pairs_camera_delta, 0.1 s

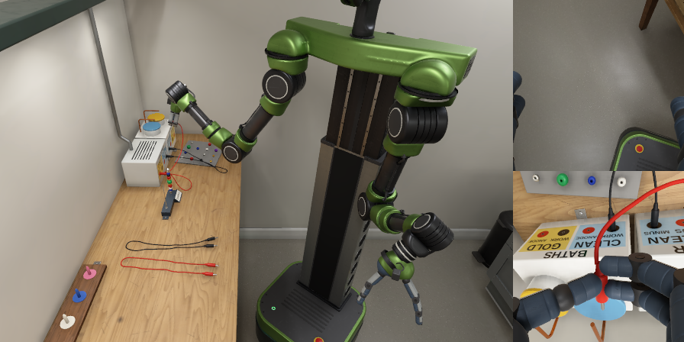R -394 -232 1620, -30 66 69, -7 70 -71, 0, tips 0 -6 125, 12 9 132, -12 11 133. L 353 365 901, -13 99 6, -89 -14 44, 126, tips 0 75 145, 12 -74 147, -12 -74 147. Base. Camera 961, 3 -82 -58

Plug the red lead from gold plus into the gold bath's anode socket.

R: position x=+1 y=-10 z=+71 rotation rx=-0.3 ry=+1.3 rz=-4.1 thumb thumb_x=+0 thumb_y=+18 thumb_z=-14 index index_x=+0 index_y=-21 index_z=-17 middle middle_x=+0 middle_y=-24 middle_z=-18 | base forward=+0 left=+0 turn_left=+0.0
